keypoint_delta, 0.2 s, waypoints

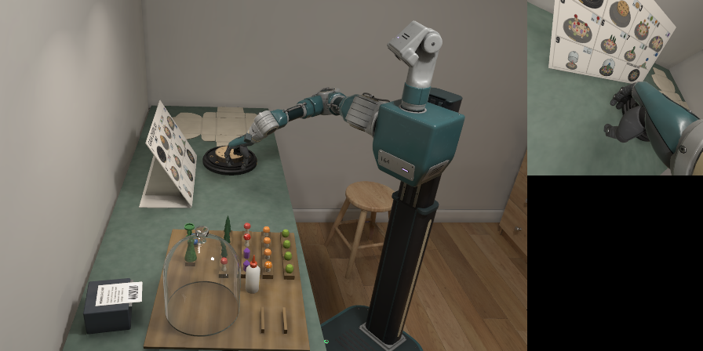R -55 846 1595, -1 100 0, -89 -1 46, 40, tips 15 19 124, 24 74 125, 6 75 125, -10 40 66, -21 39 60. Base. Camera 965, 3 49 87, 100 -6 0

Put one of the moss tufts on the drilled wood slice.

R514503433499499502505500495t500500500i500500500m500500500r500500500l500500500 B500500500
